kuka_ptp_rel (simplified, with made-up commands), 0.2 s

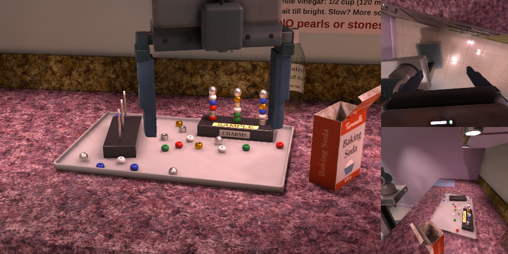R joints 6 -19 -45 115 -14 79 -47, 191 -278 299, 0 0 -100, 0 -100 0, 110. Torso joints 544. Base. Camera -288 -193 494, 91 -12 -39, -13 -99 -1

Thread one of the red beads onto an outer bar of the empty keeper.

PTP_REL {A1 0.09, A2 -0.22, A3 -0.04, A4 0.05, A5 -0.09, A6 0.06, A7 -0.10}
SET_base({forward 32.5, left -0.7, turn_left -2.62})
